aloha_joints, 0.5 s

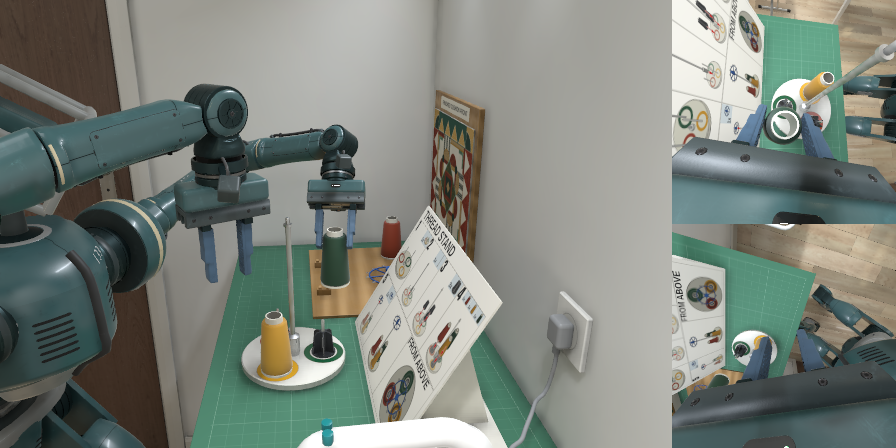R joints 144 13 -110 77 -38 98 103, 403 -34 306, 0 0 -100, -71 -71 0, 36. L joints -42 117 56 86 142 -84 -62, 463 299 220, 9 -60 -80, -99 -14 -1, 48. Torso joints 218. Base. Camera 711 -650 605, -23 91 -33, 97 24 -1
[-0.729, 2.034, 0.977, 1.508, 2.473, -1.459, -1.078, 0.43, 2.507, 0.218, -1.924, 1.338, -0.672, 1.715, 1.802, 0.33, 0.218, 0.000, 0.000, 0.000]

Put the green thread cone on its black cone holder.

[-0.803, 2.129, 0.999, 1.621, 2.534, -1.356, -1.124, 0.40, 2.507, 0.219, -1.924, 1.339, -0.672, 1.714, 1.802, 0.33, 0.218, 0.000, 0.000, 0.000]
